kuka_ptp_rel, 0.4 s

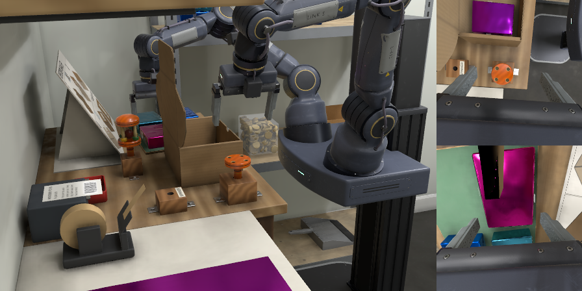R joints 12 46 38 71 -46 82 -65, 567 -177 67, 0 0 -100, 100 8 0, 106. L joints 5 11 -5 83 1 85 -100, 435 287 189, 0 -34 -94, -100 0 0, 110. Torso joints 463. Base. Camera 747 1219 479, -25 -91 -34, -96 27 -3

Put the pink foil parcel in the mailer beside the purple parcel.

R: PTP_REL {A1 0.53, A2 0.88, A3 -0.68, A4 1.40, A5 -0.56, A6 -2.20, A7 0.49}
